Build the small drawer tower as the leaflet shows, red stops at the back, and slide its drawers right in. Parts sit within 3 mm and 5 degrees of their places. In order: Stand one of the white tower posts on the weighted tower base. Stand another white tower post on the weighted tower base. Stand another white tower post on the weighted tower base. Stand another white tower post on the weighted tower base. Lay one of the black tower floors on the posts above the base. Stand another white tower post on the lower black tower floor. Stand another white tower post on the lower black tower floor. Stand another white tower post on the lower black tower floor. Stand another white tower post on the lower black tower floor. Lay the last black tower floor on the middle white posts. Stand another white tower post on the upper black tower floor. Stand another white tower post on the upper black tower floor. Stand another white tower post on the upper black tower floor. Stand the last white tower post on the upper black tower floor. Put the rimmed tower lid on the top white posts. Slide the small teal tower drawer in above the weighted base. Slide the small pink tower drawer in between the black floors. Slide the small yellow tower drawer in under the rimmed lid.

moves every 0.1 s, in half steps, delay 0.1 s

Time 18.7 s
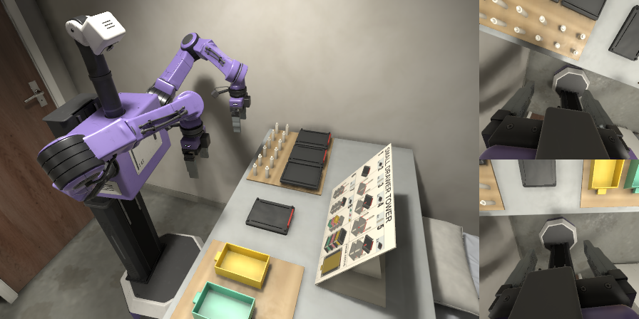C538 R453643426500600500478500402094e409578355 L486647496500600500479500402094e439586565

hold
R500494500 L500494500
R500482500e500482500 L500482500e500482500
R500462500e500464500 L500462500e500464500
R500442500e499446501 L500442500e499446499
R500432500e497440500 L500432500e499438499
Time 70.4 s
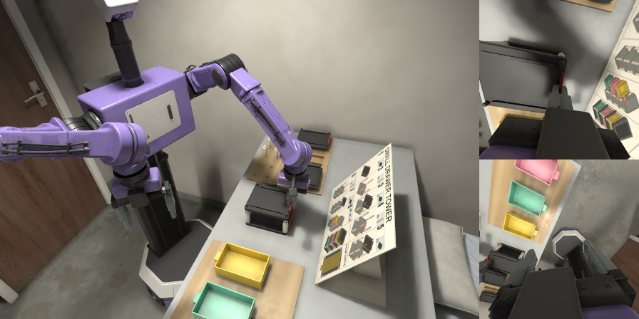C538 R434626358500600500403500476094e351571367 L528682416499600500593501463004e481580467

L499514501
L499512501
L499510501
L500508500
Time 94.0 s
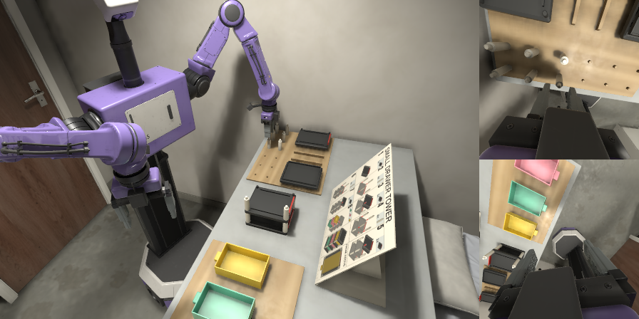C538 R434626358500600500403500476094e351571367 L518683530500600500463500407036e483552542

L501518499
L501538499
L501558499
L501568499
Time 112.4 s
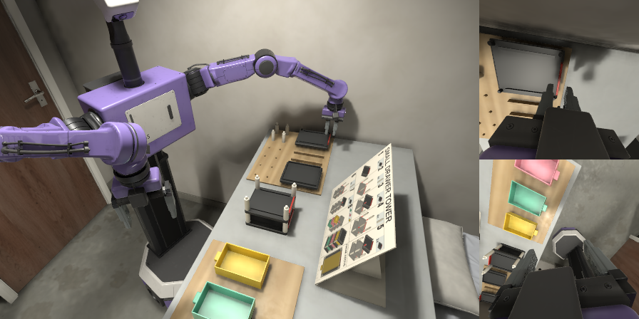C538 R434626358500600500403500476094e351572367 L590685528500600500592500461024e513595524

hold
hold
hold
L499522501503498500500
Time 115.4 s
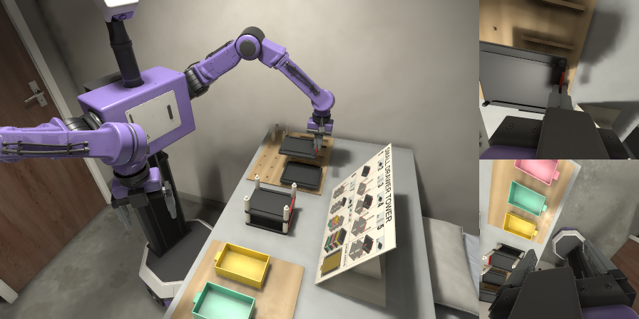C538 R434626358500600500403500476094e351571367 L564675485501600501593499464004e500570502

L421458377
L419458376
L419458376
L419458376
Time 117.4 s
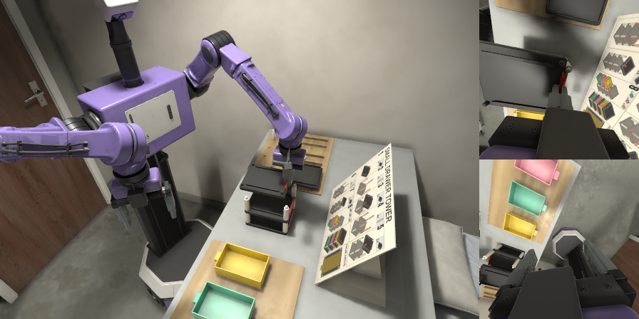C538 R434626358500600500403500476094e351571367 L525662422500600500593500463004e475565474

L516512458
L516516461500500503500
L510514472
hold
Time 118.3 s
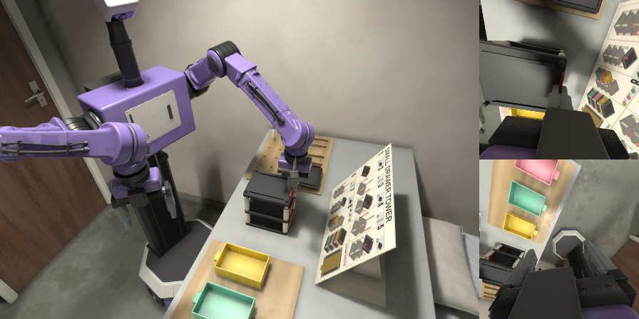C538 R434626358500600500403500476094e351571367 L528664415499600500593501464004e478571471

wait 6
L501502501
L501506501
L501510501
L500512500
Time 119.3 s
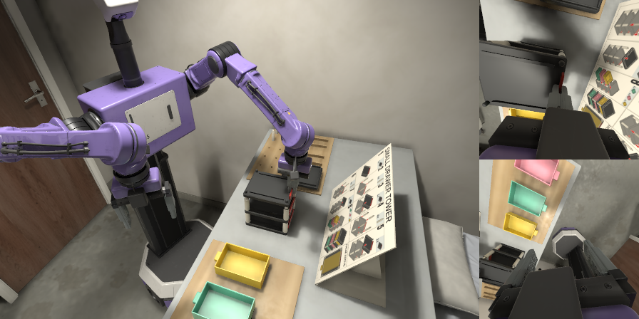C538 R434626358500600500403500476094e351571367 L528665415499600500593501464004e478572471

L499514501
L499514501
L499512501
L499510501
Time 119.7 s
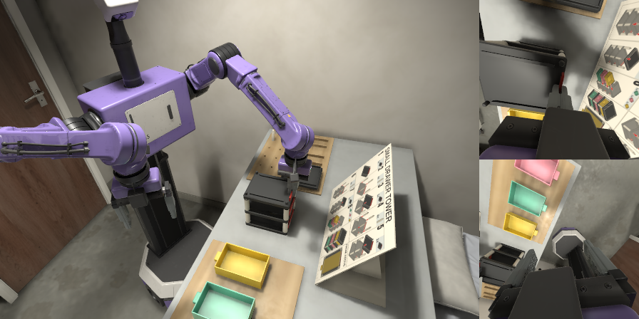C538 R434626358500600500403500476094e351571367 L528667416499600500593501464004e479572470

L500508500
hold
hold
hold
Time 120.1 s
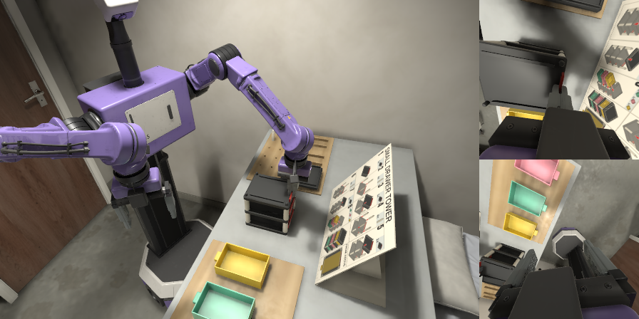C538 R434626358500600500403500476094e351571367 L528668416499600501593501464004e479573470

L499500501
L497498500500502500510
hold
hold
L500498500
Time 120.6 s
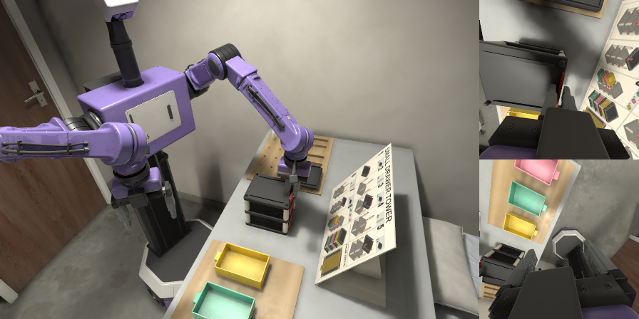C538 R434626358500600500403500476094e351571367 L528668415499600501593501463014e478573470

L500494500500500500522
L501474504500504500500
L501454513500510500500
L505450547499522501500
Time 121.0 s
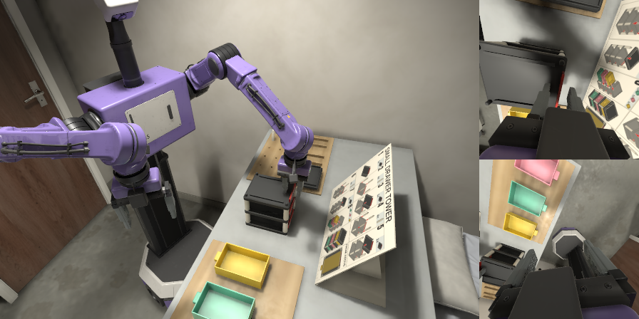C538 R434626358500600500403500476094e351571367 L528667416499600501593501462036e478573470

L507462585499534501500
L511486619500544500500
L512506638500548500500
L512520644500550500500
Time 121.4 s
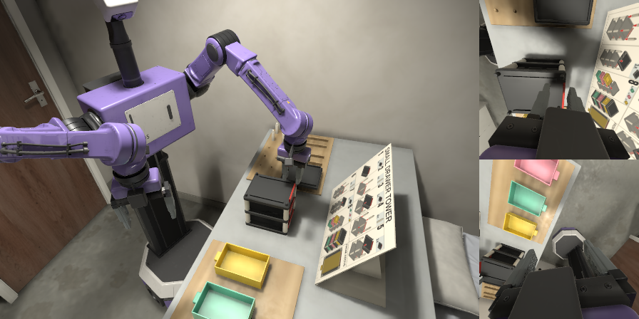C538 R434626358500600500403500476094e351571367 L529661430499600500583501444036e478562479

L510526645500550500500
L510528645500552500500
L510528645500552500500
L512528646501552501500e532476595
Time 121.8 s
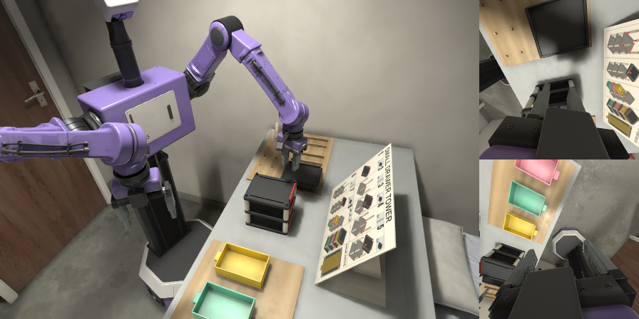C538 R434626358500600500403500476094e351571367 L531665449499600500568500427036e481557489

L510528645501552501500e532482598
L510528645501552501500
L510528645500552500500
L510530645500552500500
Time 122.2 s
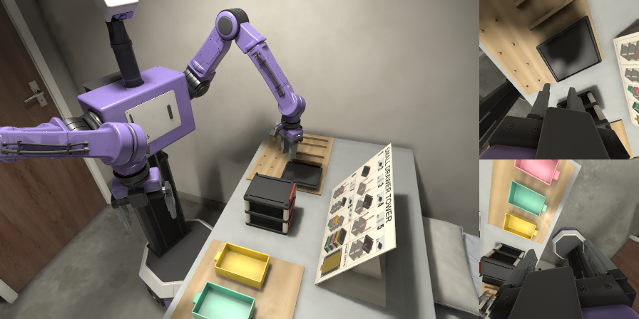C538 R434626358500600500403500476094e351571367 L532669471499600500546501411036e485553503

L510530645500550500500
L510530645500550500500
L513528645501550499500
L510528645501552499500e510516609
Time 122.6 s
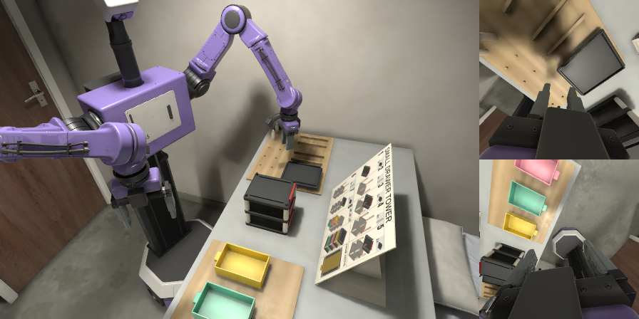C538 R434626358500600500403500476094e351571367 L534673493499600500522500402036e489553519

L510528645501552499500
L510530645500552500500
L510530645501552501500e497522589
L512530644501550501500e495520566
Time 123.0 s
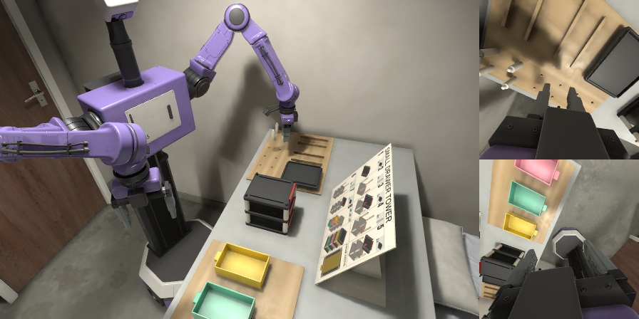C538 R434626358500600500403500476094e351571367 L535677514500600499495499400036e489556536

L512528641501548499500e495516545
L511524625501544499500e497514535
L508518604501536499500e499512528
L507512570501524499500e501508518
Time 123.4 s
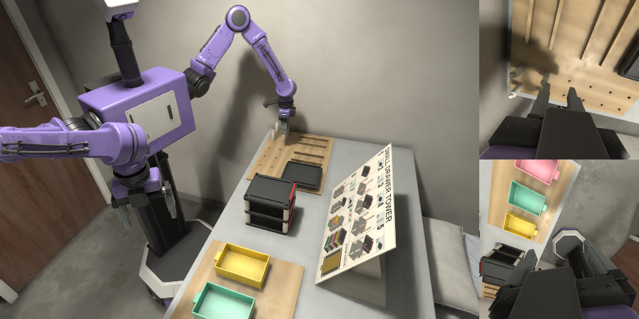C538 R434626358500600500403500476094e351572367 L537682536500600500468499405036e489559547

L504506540e501504507
hold
hold
hold
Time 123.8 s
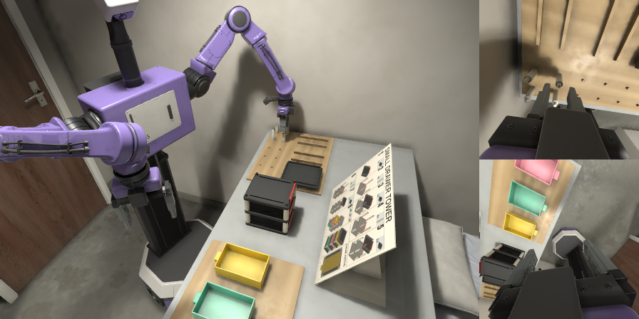C538 R434626358500600500403500476094e351571367 L537683541500600500463500407036e489560548

hold
L500518500e513508491
L501538499e528518483
L500558497e540532482
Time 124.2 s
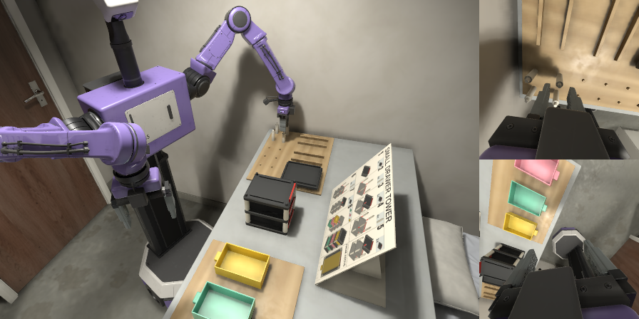C538 R434626358500600500403500476094e351571367 L537684541500600500463500407036e489560547

L501568499500502500500
L499566499
L500558500
L500540500
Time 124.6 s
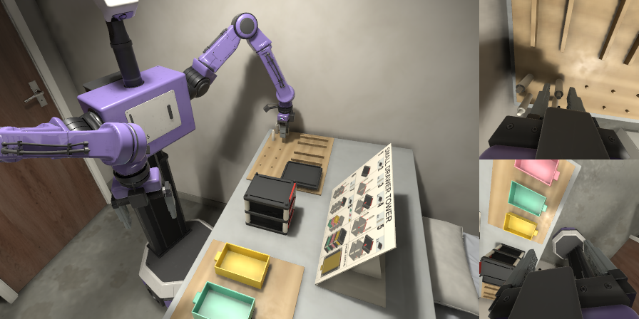C538 R434626358500600500403500476094e351571367 L537693541500600500463500407036e495565545

hold
hold
L500502500500500500464
hold
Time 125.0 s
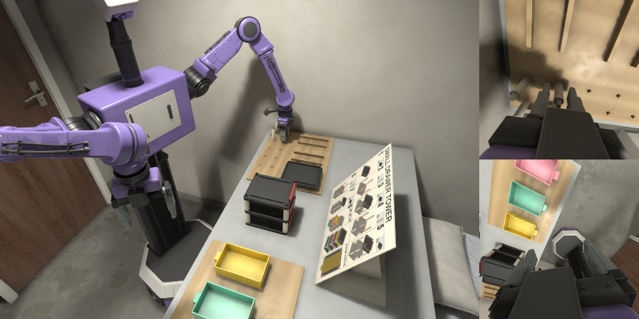C538 R434626358500600500403500476094e351571367 L537697541500600500463500407036e498568545

hold
hold
L500502500
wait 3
L499474499
L498448489
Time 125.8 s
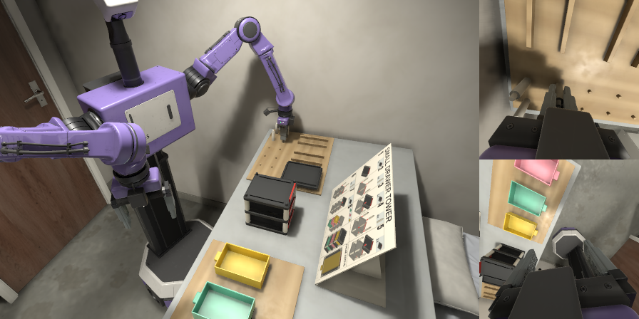C538 R434626358500600500403500476094e351571367 L537697541500600500463500407016e498568545

L493426457
L488422419
L484432385
L482444365
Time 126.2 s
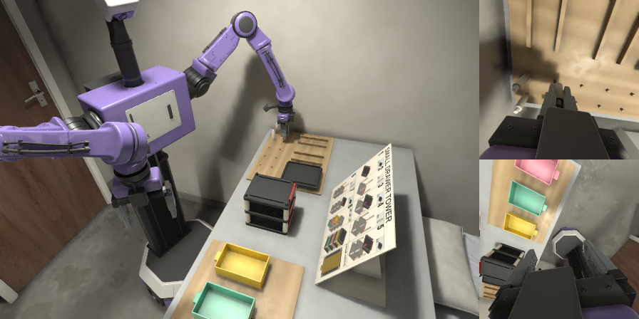C538 R434626358500600500403500476094e351571367 L537687534500600500463500407016e493560539

L481452355
L480458350
L479458349
L477458347
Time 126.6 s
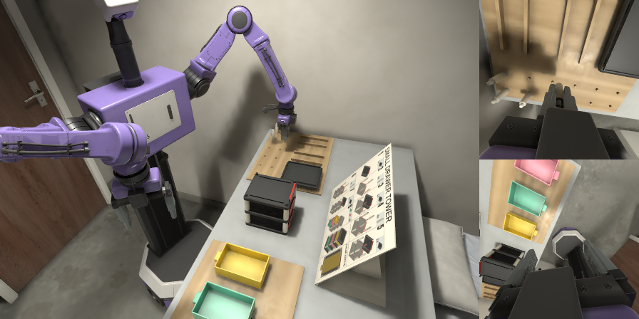C538 R434626358500600500403500476094e351571367 L535681516500600501463501407016e491555529

L477458347
L479458349
L479458349e476492430
L480458350
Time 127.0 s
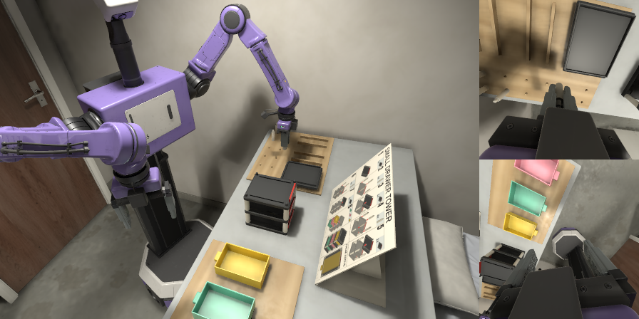C538 R434626358500600500403500476094e351571367 L532674493500600501463501407016e487552516

L479458349
L480458348
L480458348
L480458348
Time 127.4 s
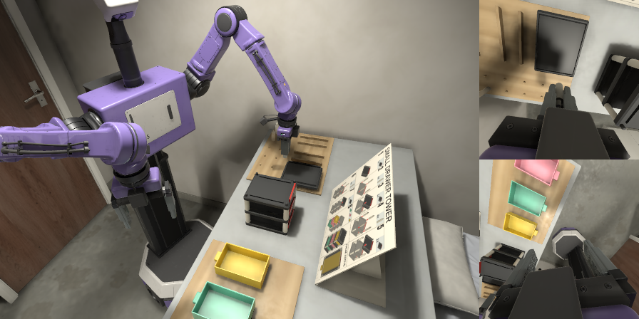C538 R434626358500600500403500476094e351571367 L529668471500600501463501407016e484552505

L480458348
L479460349
L479460349
L477462347
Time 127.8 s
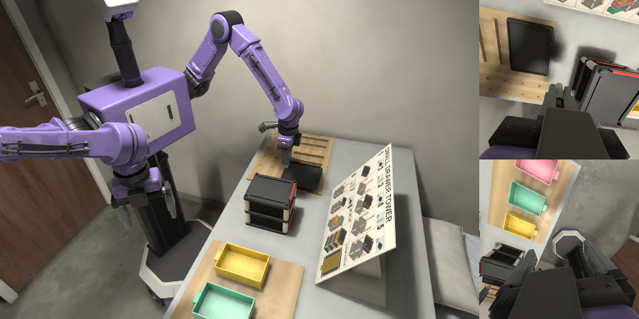C538 R434626358500600500403500476094e351571367 L527662448500600501463501407016e481554494

L479466346
L479468346
L479474346
L479482352
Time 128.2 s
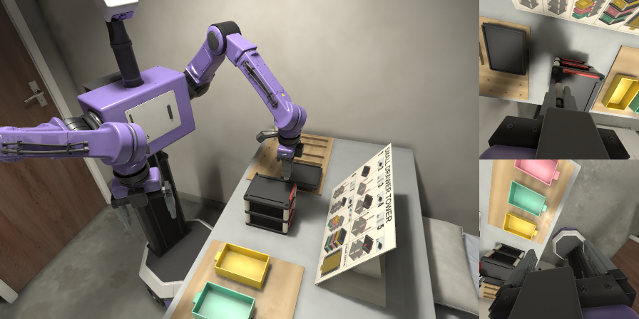C538 R434626358500600500403500476094e351571367 L524656425500600501463501407016e479560482

L483506380
L487528414
L492534453
L497524479
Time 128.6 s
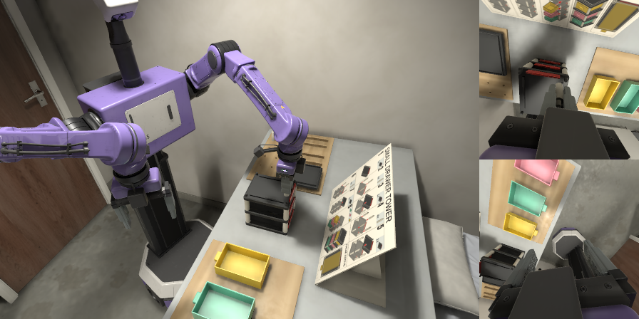C538 R434626358500600500403500476094e351571367 L522656406500600501463501407016e479571471

hold
hold
hold
hold
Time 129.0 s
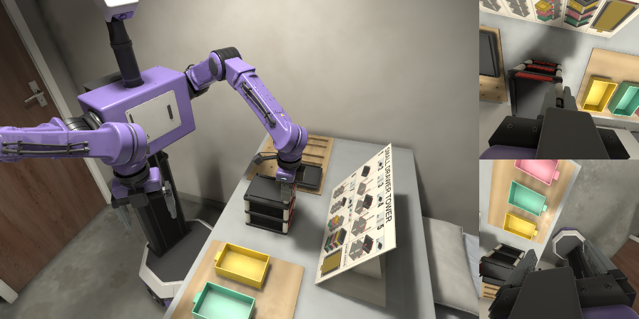C538 R434626358500600500403500476094e351571367 L521659403500600500463500407016e479574469

hold
L503502500
L506504500
L506508500
L503510500
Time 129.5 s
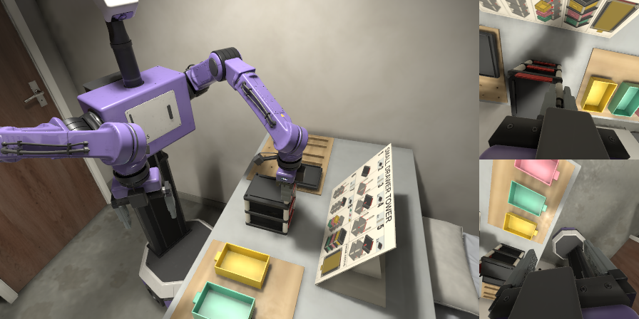C538 R434626358500600500403500476094e351571367 L522659403500600500463500407016e479575469

L503514500
L500514500
L500514500
L500514500
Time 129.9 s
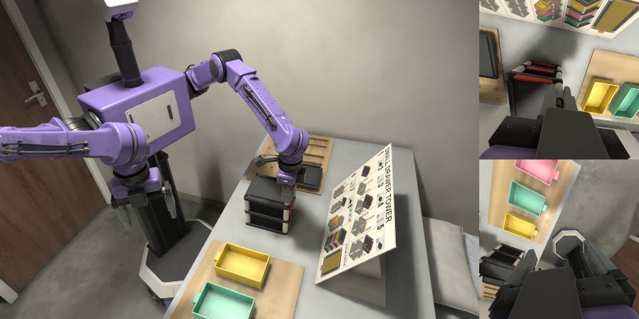C538 R434626358500600500403500476094e351571367 L522661403500600500463500407016e479576468

L500514500
L500512500
L500510500
hold
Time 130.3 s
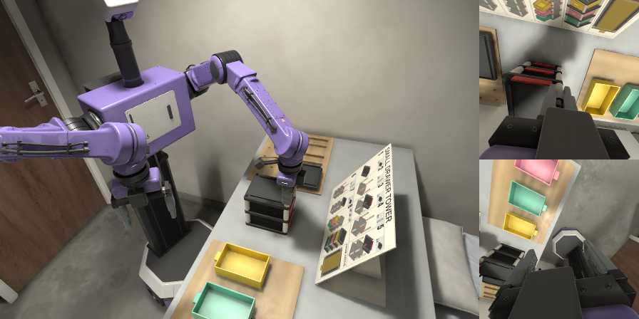C538 R434626358500600500403500476094e351571367 L522663403500600500463500407016e480577468

hold
hold
L501500499
hold
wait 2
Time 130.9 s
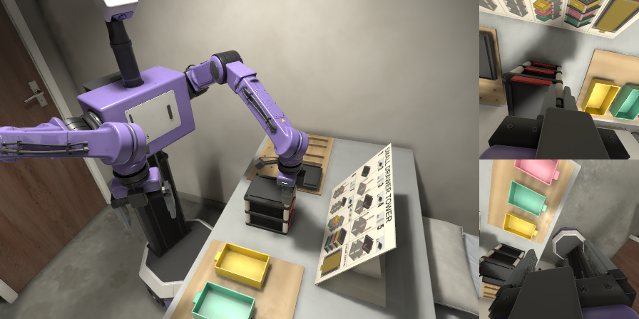C538 R434626358500600500403500476094e351571367 L522663403500600500463500407016e480577468

hold
L500502500500500500520
hold
hold
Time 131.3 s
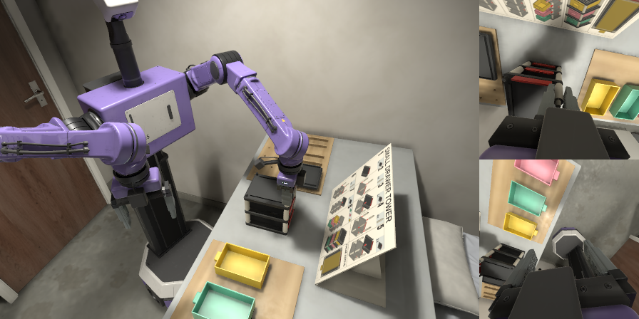C538 R434626358500600500403500476094e351571367 L522663403500600500463500407035e480577468

hold
L499490501
L499466501
L500440508
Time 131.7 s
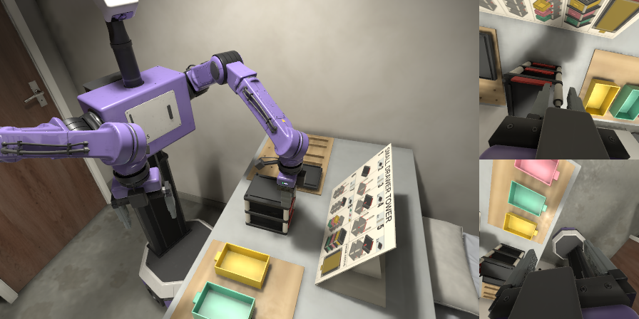C538 R434626358500600500403500476094e351571367 L522663403500600500463500407036e480577468

L501422531
L506422563
L508454601
L511488631
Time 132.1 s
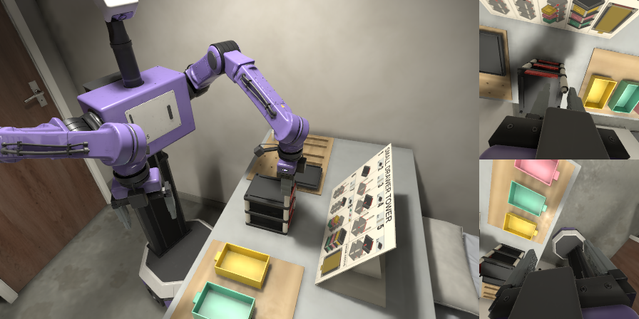C538 R434626358500600500403500476094e351571367 L523651409500600500463500407036e478567474

L511518649
L513532656
L512538659
L512538659
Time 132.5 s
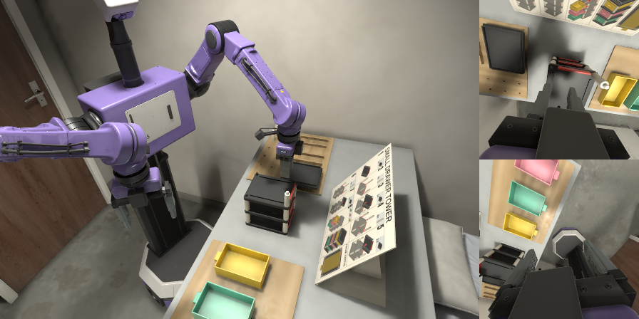C538 R434626358500600500403500476094e351571367 L524654429500600500463500407036e477558483

L512538659
L512540659
L512540659
L512540659
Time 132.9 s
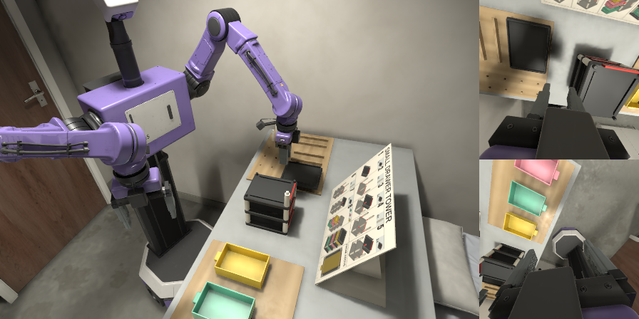C538 R434626358500600500403500476094e351571367 L526660452500600500463500407036e479552496

L512540659
L512540659
L512540659
L511538658501498499500
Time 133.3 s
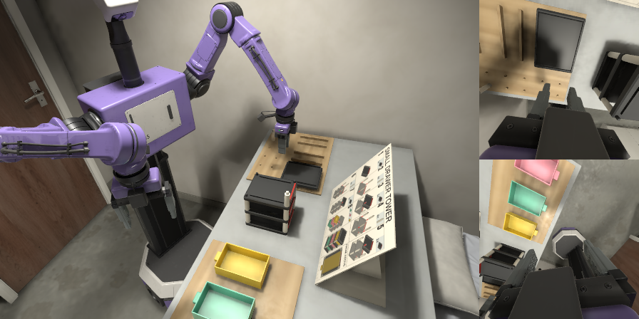C538 R434626358500600500403500476094e351571367 L528666476500600500463500407036e481549508

L511538658
L511540658
L508540658
L504540659
